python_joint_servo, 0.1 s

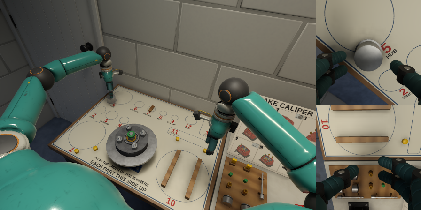R joints 114 88 -58 117 114 -105 59, 420 -265 212, -1 0 -100, 100 3 -1, 28, tips 0 -23 145, 12 22 147, -12 22 146. L joints 108 64 -74 61 -85 90 -117, 645 334 72, 1 -1 -100, -75 -67 0, 62, tips 0 40 145, 12 -39 147, -12 -39 147. Torso joints 376. Base. Camera 21 -227 710, 68 28 -67, 42 -91 5
right.servo_j([1.997, 1.540, -1.006, 2.038, 1.984, -1.828, 1.023])
right.gripper.move(0.028)
right.move_thumb(0.000, -0.023, 0.145)
right.move_index(0.012, 0.022, 0.147)
right.move_middle(-0.012, 0.022, 0.146)
left.servo_j([1.892, 1.126, -1.294, 1.070, -1.479, 1.572, -2.039])
left.gripper.move(0.062)
left.move_thumb(0.000, 0.040, 0.145)
left.move_index(0.012, -0.039, 0.147)
left.move_middle(-0.012, -0.039, 0.147)
torso.move(0.376)
base.move(0.000, 0.000, 0.000)

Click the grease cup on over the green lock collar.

right.move_middle(-0.012, 0.021, 0.146)
left.servo_j([1.854, 1.129, -1.296, 1.091, -1.486, 1.534, -2.032])
left.move_index(0.012, -0.039, 0.146)
